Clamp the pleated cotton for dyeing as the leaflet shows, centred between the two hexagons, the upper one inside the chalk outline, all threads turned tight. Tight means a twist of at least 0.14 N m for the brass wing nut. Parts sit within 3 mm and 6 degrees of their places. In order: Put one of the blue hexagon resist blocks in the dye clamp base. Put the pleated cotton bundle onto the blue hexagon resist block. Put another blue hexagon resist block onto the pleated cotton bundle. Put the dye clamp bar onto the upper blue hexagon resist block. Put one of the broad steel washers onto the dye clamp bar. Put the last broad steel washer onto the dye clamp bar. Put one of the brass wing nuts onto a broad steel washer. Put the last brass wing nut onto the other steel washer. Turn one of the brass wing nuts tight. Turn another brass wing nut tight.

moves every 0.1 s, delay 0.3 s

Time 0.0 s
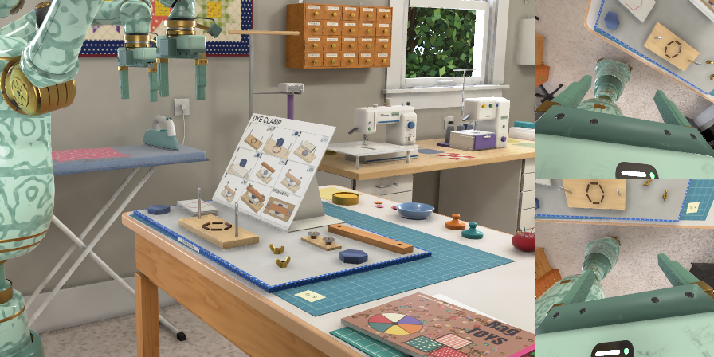C511 R456524614500600500573500432110e428463547 L419532681499600499573500432110e354480714

hold
B501497501
B502490504
R501500499 L501500499 B504481507
B506472510
B508464513
B510457515
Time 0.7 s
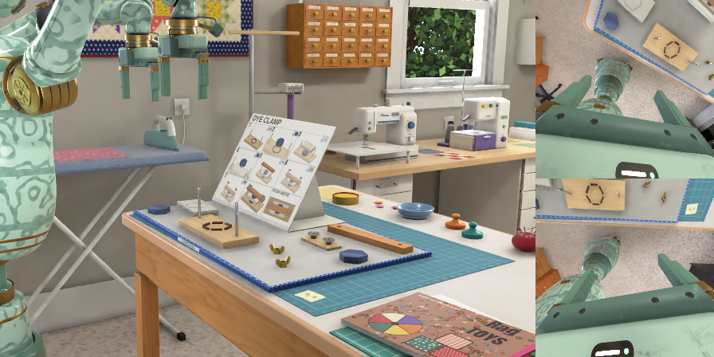C511 R459524613501600500574499433110e432463546 L421532680500600499574500433110e357480712

B511452517
B512449519
B512448519
B512449518
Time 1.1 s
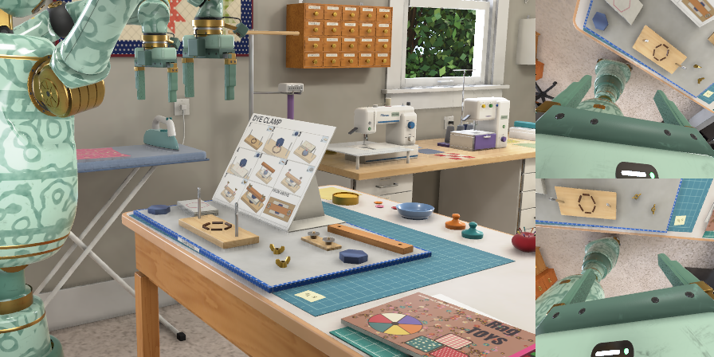C511 R476524609501600500577500436110e452463541 L435532675499600499577500436110e369480704

B511452517
B510457515
B508464513
B506472511
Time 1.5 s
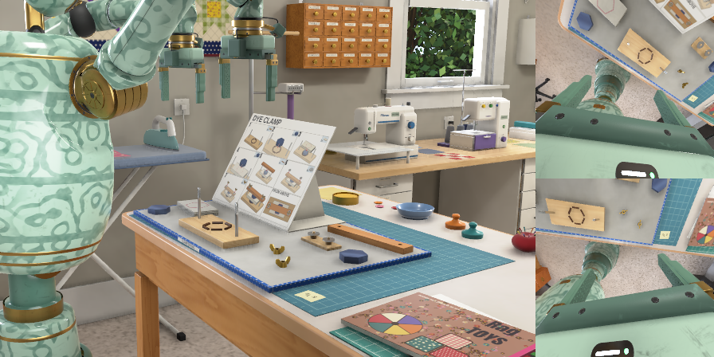C511 R496524606500600500580500440110e475463536 L452532669499600499580500440110e384480694

B504480507
B502490503
hold
hold
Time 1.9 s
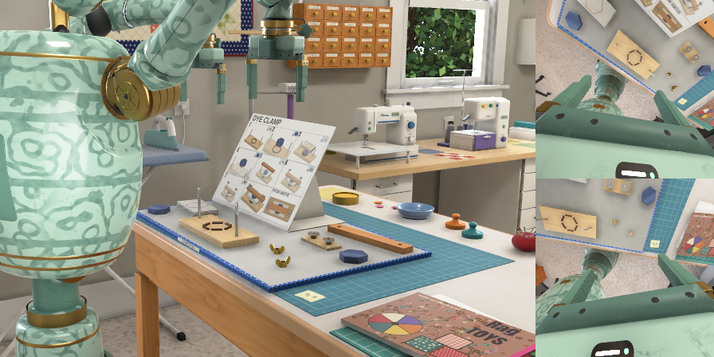C511 R508524604500600500582500443110e489463534 L462532666499600499582500443110e393480689

hold
hold
R507510500500501500466 L499509507500496500484
R512522502500502500500 L496520517500491500500
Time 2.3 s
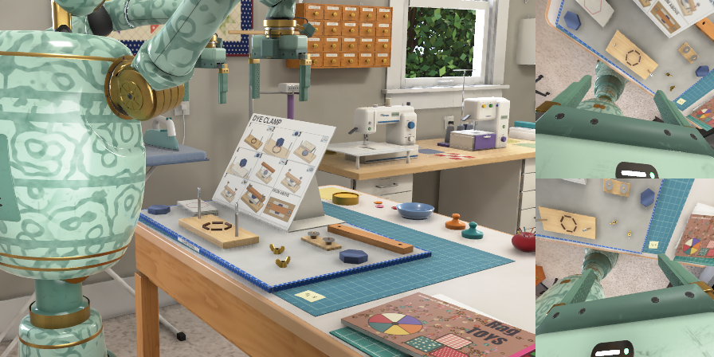C511 R508524605500600500582500443110e490463534 L461532666499600499582500443110e393480689

R518532504500503500500 L495530527500487500500
R523539504500503500500 L494536532500484500500
R525543504500503500500 L494539533500483500500
R525544503501504500500 L493539533500483500500
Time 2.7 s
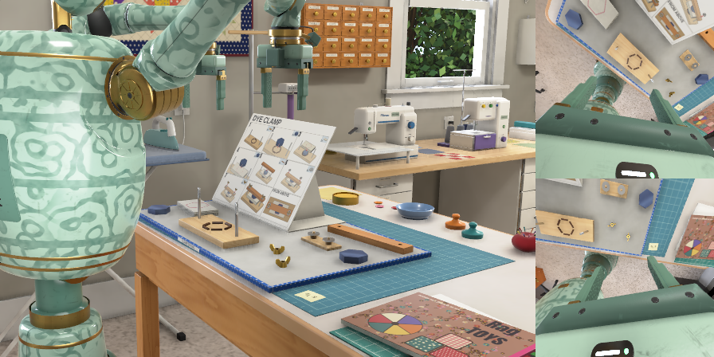C511 R513533605500600500581500441076e495466536 L460540673499600499588500453094e391485694

R526543503501504499500 L492539534501483500500
R526543504500504499500e523527509 L492540534501483500500
R526544504500504499500e522529510 L493540534501483499500
R526545504501504499500e519527512 L494540534500482499500
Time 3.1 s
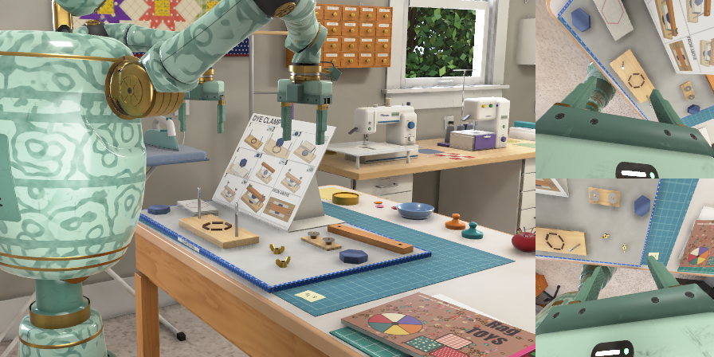C511 R524552606499600500577500437076e505476540 L458557687499600499597501477094e387495701

R526544504501504499500 L493540534500482500500
R526543504501504499500 L492540534501483500500
R525544504501504500500 L493540533501483500500
R525544503501504500500 L493540532500483499500
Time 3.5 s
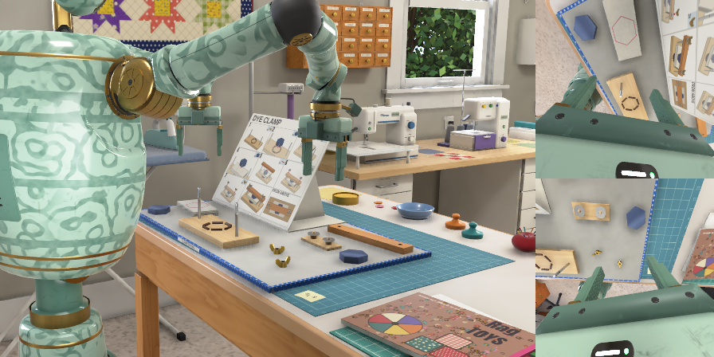C511 R535572608500600500574500432076e514487545 L455575702499600499600501504094e384506706

R524544503501504499500 L494540530500483499500
R521541503501503499500 L494538528501484500500
R514533502500503499500 L496532519501487500500
R508524501 L498524509501491499500
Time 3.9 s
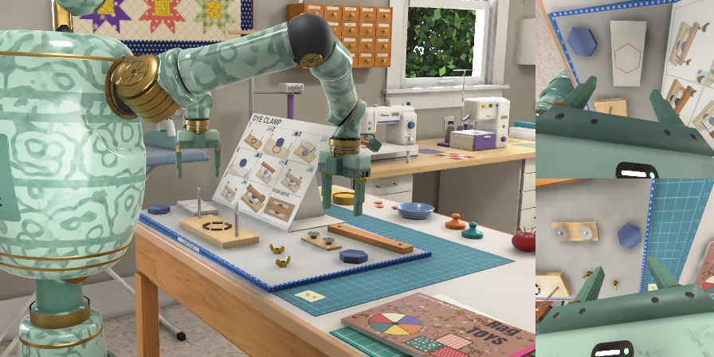C511 R546591609499600500570501428076e520496555 L453593716500600499595500530094e383518707

R503512501501501499500 L499512503
hold
L500499499500500500500
hold
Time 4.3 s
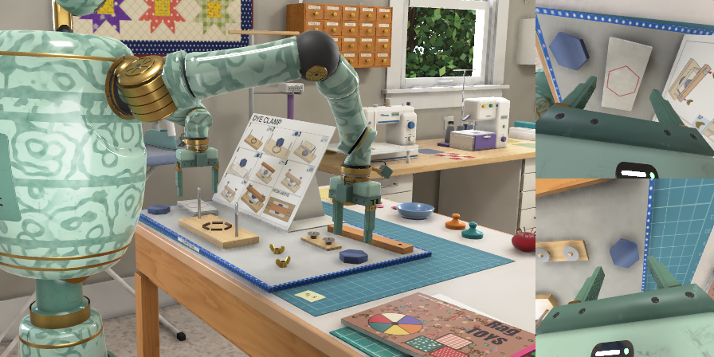C511 R550602610499600499568500426076e522502561 L451604722500600500590500543094e384526706

hold
hold
hold
hold
R500499499 L499498500
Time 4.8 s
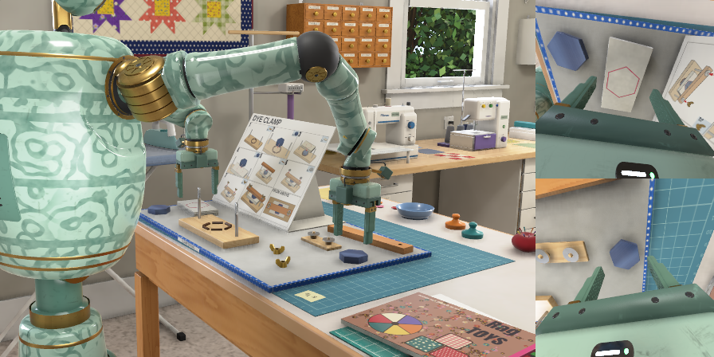C511 R550602610500600500567500426076e522502561 L452604722500600500590500543094e384526706

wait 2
L500500499
hold
R500503500 L500504498
R501511501 L500510495
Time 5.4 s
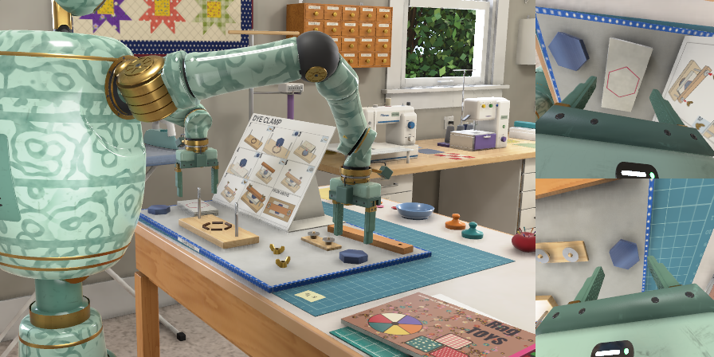C511 R550602610500600500567500426076e522501561 L451603722500600500590500543094e384525706

R502516501500499500500 L500516495500499500500
R502518500 L500519496
R501517500 L499518498
R499514500 L499514499
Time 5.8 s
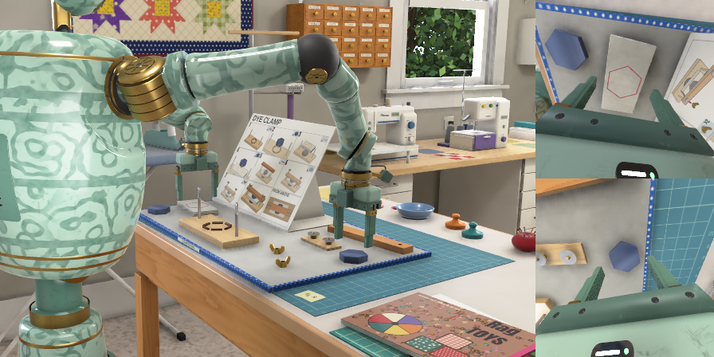C511 R551606610499600500568500427076e523504563 L452607720500600500590500544094e385528705

R499508500 L500509499
hold
hold
L499500500
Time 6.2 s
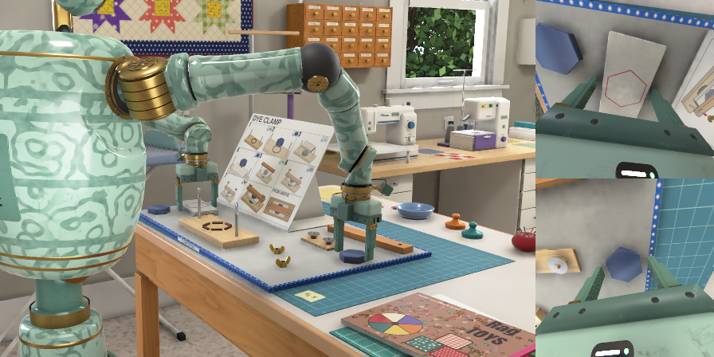C511 R551612610499600500568500427076e523507566 L452614720500600500590500544094e386532704

R500500500
hold
hold
R499498499 L500498500
Re500502495 Le497502504
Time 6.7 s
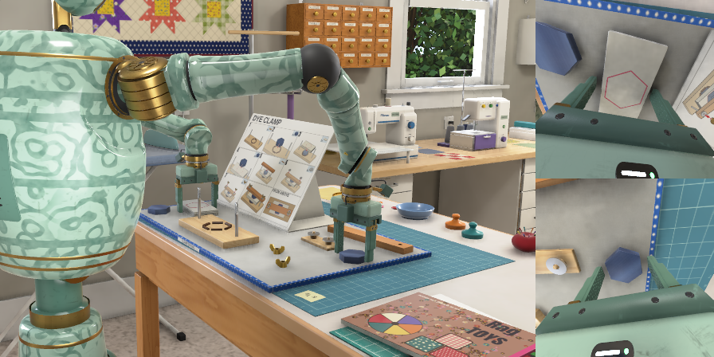C511 R551613610500600500568500427076e523507566 L451614720500600500590500544094e386532704

R500499500e500505493 Le496505507
Re500507492 Le496505508
Re500506492 Le496504508
R499500499e500507493 Le497505507
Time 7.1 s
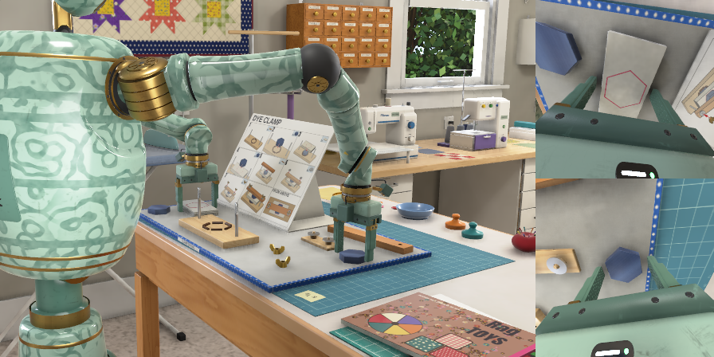C511 R551613610500600500568500427076e523508565 L451614720500600500590500544094e385533705

R499500500e500506495 L500500499e498504505
Re500503498 Le499502502
hold
hold
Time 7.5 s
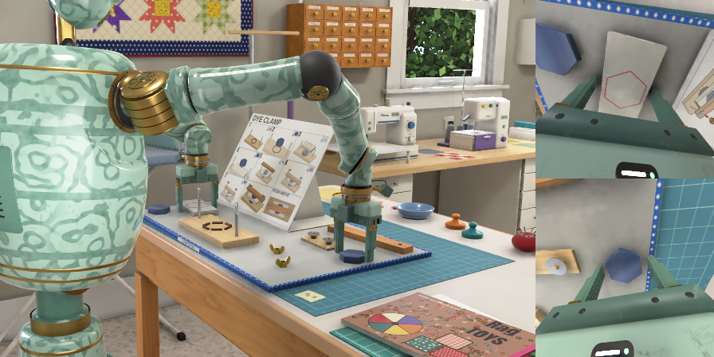C511 R551613610500600500568500427076e523511562 L452614720500600500590500544094e384535708

hold
hold
L499499500
R500499500e500501497 Le498500502
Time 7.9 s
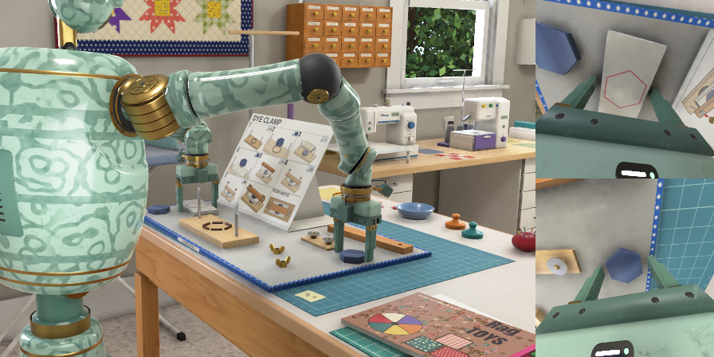C511 R551612610500600500568500427076e523511562 L452614720500600500590500544094e384535709

Re499504495 Le498502505
Re499507492 Le497505506
Re499509491 Le497505507
Re499508492 Le498505507
R499500499e499508494 L500500499e498505506
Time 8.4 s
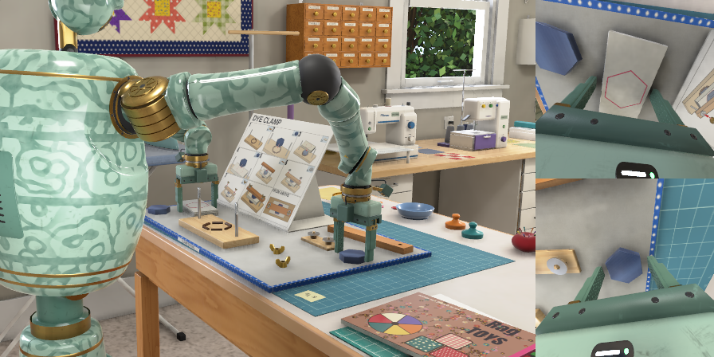C511 R551613610500600500568500427076e523513560 L451614720500600500590500544094e383537710

R499500500e500506496 Le499504504
hold
hold
hold
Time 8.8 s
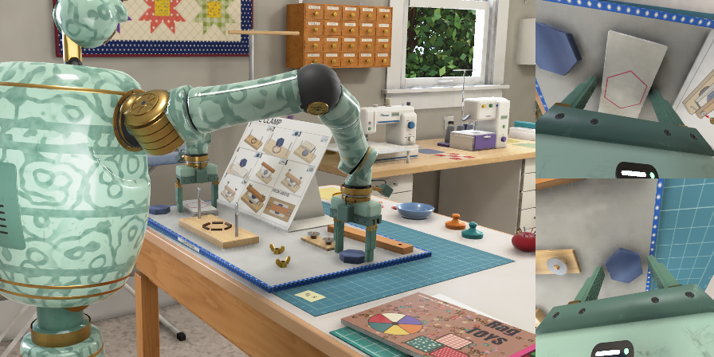C511 R551613610500600500568500427076e523517557 L451614720500600500590500544094e382539713

hold
hold
R500499500 L500499500
hold
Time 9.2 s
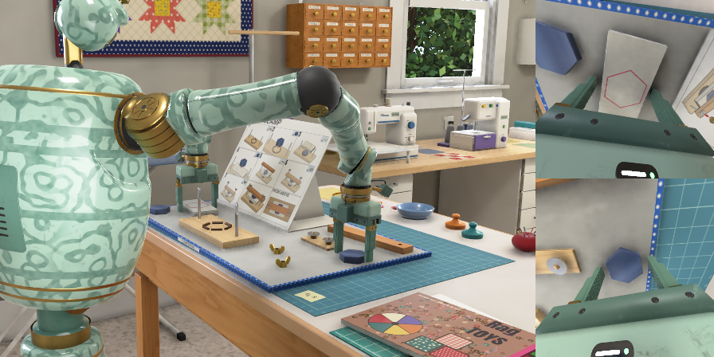C511 R551613610500600500568500427076e523517557 L452614720500600500590500544094e382539713

Re499505495 Le498502504
R500499500e499510492 L499499500e497505506
R500500499500500500500e499512491 Le497506507
Re499510493 L500498500e498505506
R499500499e499510495 Le498506505
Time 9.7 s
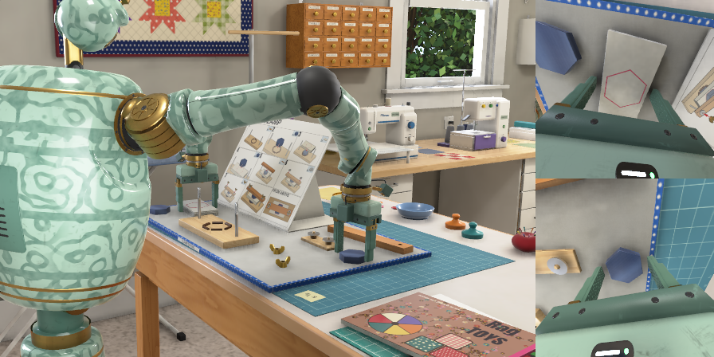C511 R551613610500600500568500427076e523519556 L451614720500600500590500544094e382540714

R499500500e500508498 L500500500
hold
hold
hold
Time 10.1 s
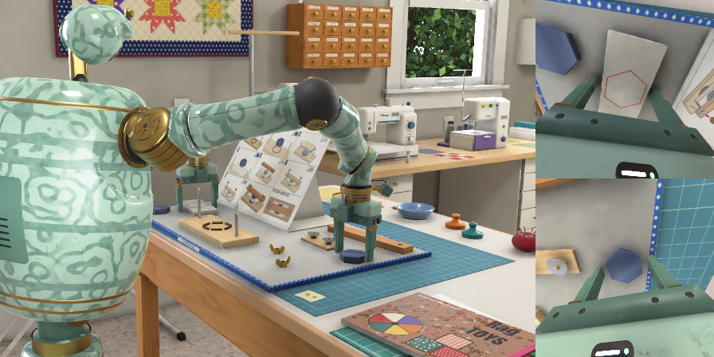C511 R551612610500600500568500427076e522523553 L452614720500600500590500544094e381542716

hold
hold
L500499499
R500499500
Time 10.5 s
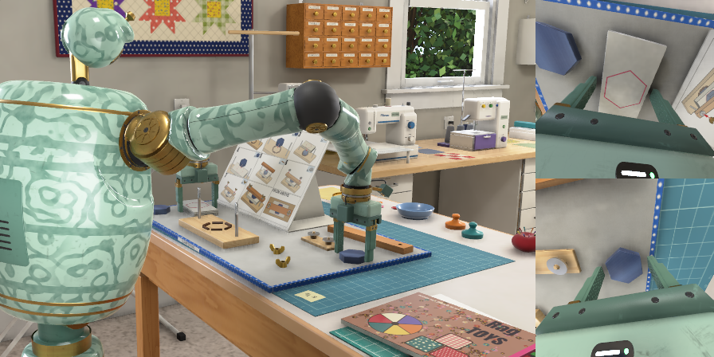C511 R551613610500600500568500427076e522523553 L452614720500600500590500544094e381542716

R499498500e499506496 L499498499e498502503
Re498511494 Le498505506
R500500500e498513494 L500500500e498506507
Re499511495 Le498506506
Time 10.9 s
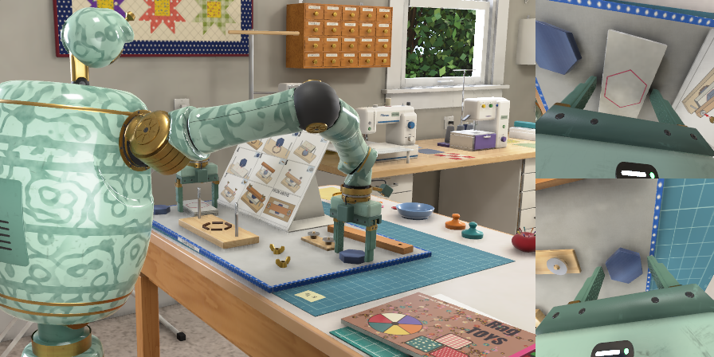C511 R551612610500600500568500427076e522524552 L452614720500600500590500544094e381542717

R499500500e499509497 L500499500e499506504
Re500506499 L499500499e499504503
hold
hold
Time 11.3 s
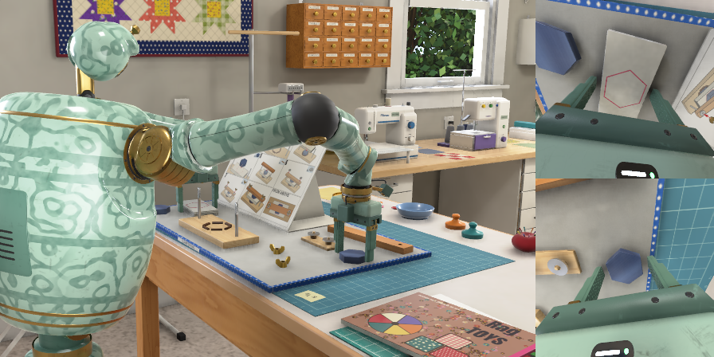C511 R551612611500600501568500427076e521529550 L452614720500600500590500544094e380545719

R500500499
hold
hold
R500500500500500500468
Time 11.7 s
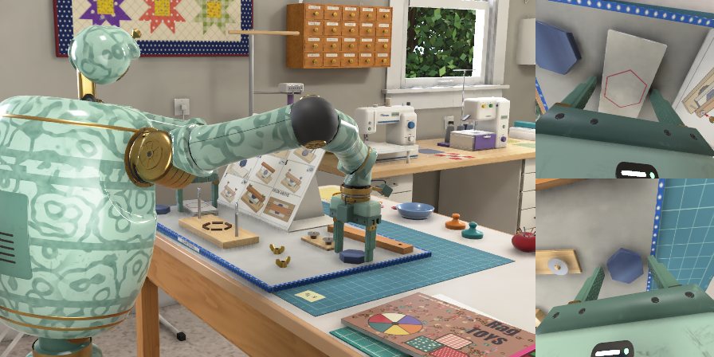C511 R551612610500600500568500427076e521530550 L451614720500600500590500544094e380545720

hold
hold
hold
R499497500
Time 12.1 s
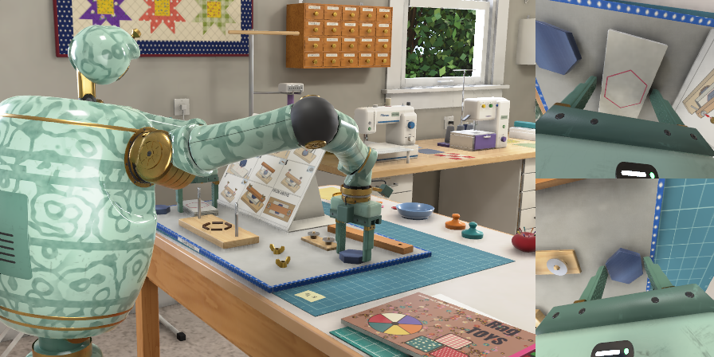C511 R551613611500600500568500427055e521530550 L451614720500600500590500544094e380546720

R497487501
R493477503500499499500
R480472511500498500500
R467472520500497500500
R459475525499495500500
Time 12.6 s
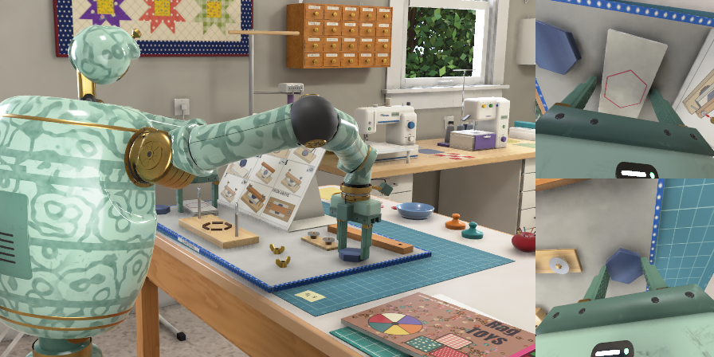C511 R550609611500600500568500427055e520527550 L452614720500600500590500544094e380546720

R456478527500495501500
R454480528500495501500
R454482528500495501500
R454482528500495501500
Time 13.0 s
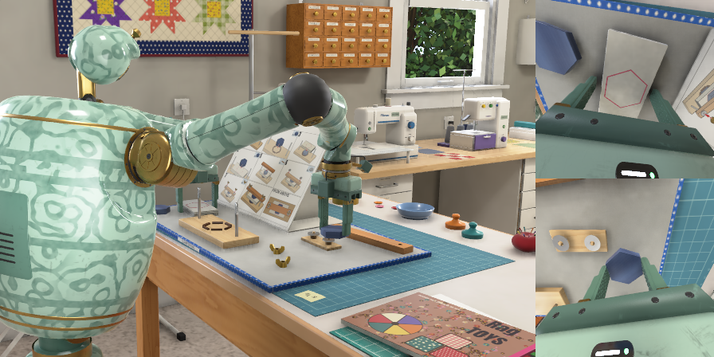C511 R536598620501600500572499431055e517516556 L451614720500600500590500544094e380546720

R454483528501496501500e491481527
R453484528501496501500e496490527
R453485529500495501500e501497528
R453486529500495501500e502501531
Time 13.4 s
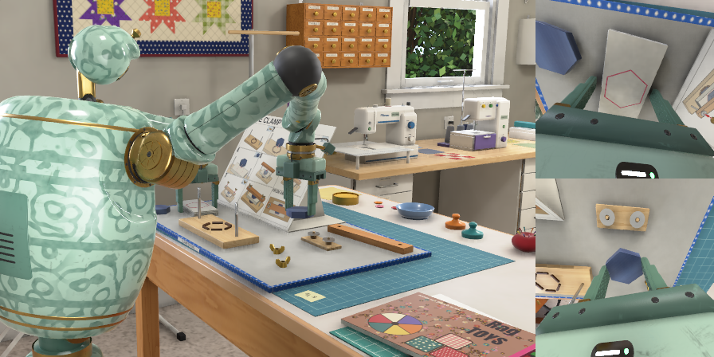C511 R517590633501600499577499436055e513505568 L451614720500600500590500544094e380546720

R453488530501495501500e501503534
R453491530501495501500e500504538
R453495530501495501500e500508543
R454506528501496501500e501516547
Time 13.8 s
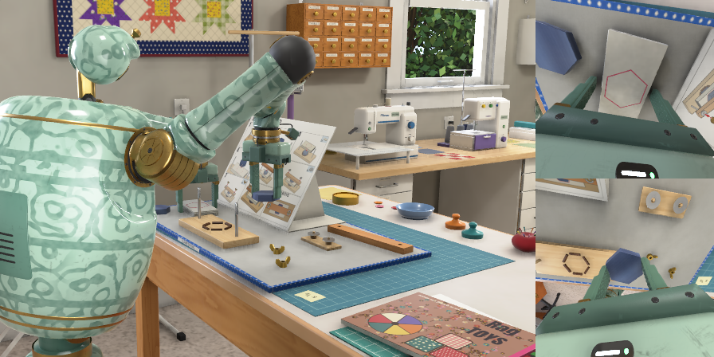C511 R496584645501600499581499441055e513503582 L452614720500600500590500544094e380546720

R459519526501496501500e511538549
R472535518501495501500e518555542
R485545510501496501500e519561530
R494540504501497501500e514548517
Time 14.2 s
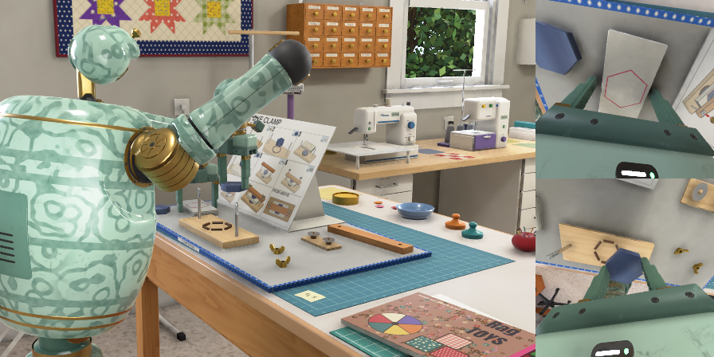C511 R477584658501600499585498447055e514511602 L451614720500600500590500544094e380546720

R498529501501498501500e508531507
R499516500501499500500e503516504
hold
hold
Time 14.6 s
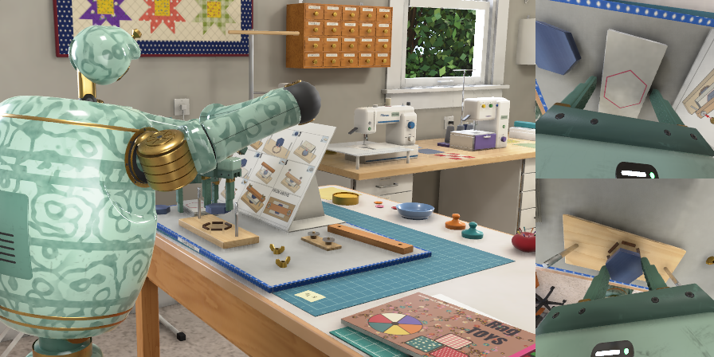C511 R471601662500600499588500452055e519531611 L452614720500600500590500544094e380546720

L500499500
R500500499
R498502497500499500500
R497504496
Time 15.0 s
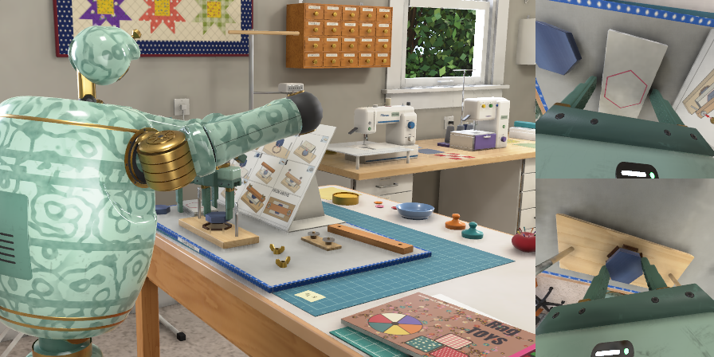C511 R471604662500600500588500453055e520532611 L452614720500600500590500544094e380546720

R498506498
R499507499
R500507500
R500506500
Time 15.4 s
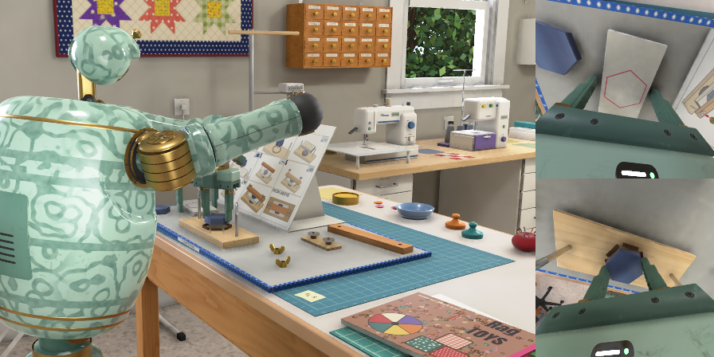C511 R470606661500600500589500454055e520533612 L452614720500600500590500544094e380546720

hold
R499501499
R499501499500500500500
hold
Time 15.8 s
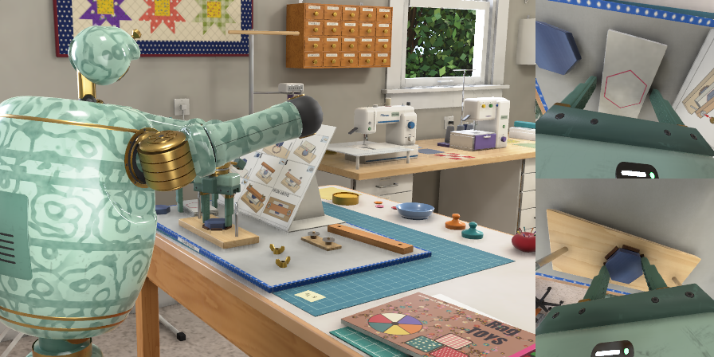C511 R470608661500600500589500453055e520534612 L452614720500600500590500544094e380546720

R500501499500500500521 L500500500500500500468
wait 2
L499499499
R500497500 L499497499
R500486500500499500500e499495498 L500487499
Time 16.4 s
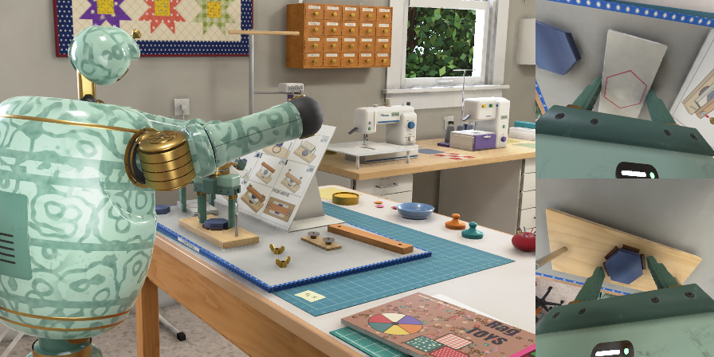C511 R470608661500600500588500453076e520534612 L452614720500600500590500544073e380546720

R500474499500498500500e500487493 L500475499
R504461495500494500500e500480487 L501462497500499500500e499489499
R509455490500490500500e502478479 L503455493e501474495
R520461480500488500500e508485466 L509455483500498500500e508469491
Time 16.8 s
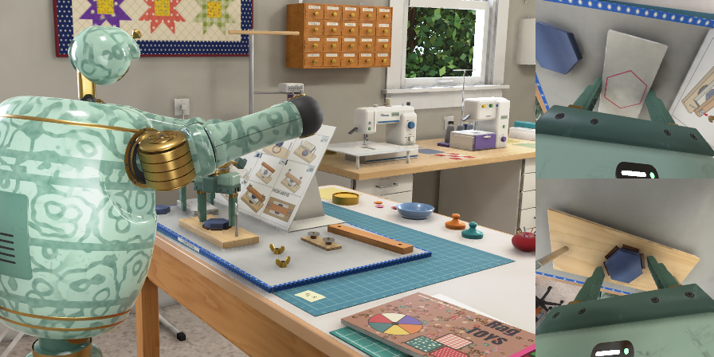C511 R470604661500600500589500454076e520531610 L452611720500600500590500544073e380542719

R531471470500488500500e513496455 L516460472501498500500e515474488
R537482464499488500500e513501447 L523473463500498500500
R539490463499487500500e510504444 L526483458500498500500
R540495462499487499500e508512444 L527490455500498500500
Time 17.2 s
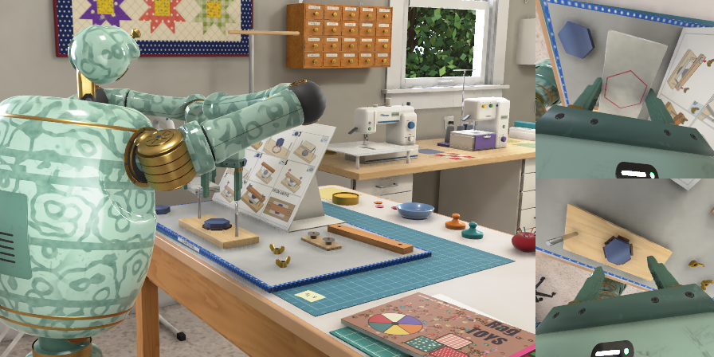C511 R477588655500600501595500468076e523526596 L454593715500600500589500546073e383532716

R540498462499487499500e506520445 L527494454
R539502462499488499500e503526448 L527499454500498499500
R536506465499489500500 L528502454
R526511475499490500500 L528506455500498499500
